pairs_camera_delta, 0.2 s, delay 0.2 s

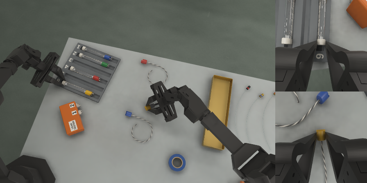R 49 62 992, -50 26 82, -40 -91 4, 18. L -316 -41 1030, 46 50 73, -39 86 -33, 17. Camera 1785, 0 -36 -93

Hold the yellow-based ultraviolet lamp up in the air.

R: position x=+3 y=-9 z=-29 rotation rx=-2.2 ry=+1.6 rz=+4.7 grip=-10 | L: position x=+1 y=-9 z=-27 rotation rx=+0.2 ry=+0.0 rz=-0.1 grip=-10
